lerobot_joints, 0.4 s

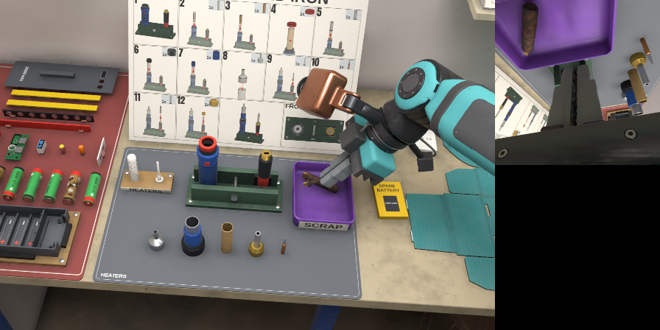R joints 22 -1 114 35 62 -90, 650 -115 87, 31 42 -85, -79 61 0, 2. Camera 291 373 814, 49 -42 -77, -60 -80 5
{"j1.pos": 21.9, "j2.pos": -1.0, "j3.pos": 114.1, "j4.pos": 34.6, "j5.pos": 62.5, "j6.pos": -89.7, "grip.pos": 2}

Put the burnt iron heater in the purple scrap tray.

{"j1.pos": 26.4, "j2.pos": -0.7, "j3.pos": 119.6, "j4.pos": 47.5, "j5.pos": 60.7, "j6.pos": -101.3, "grip.pos": 0}
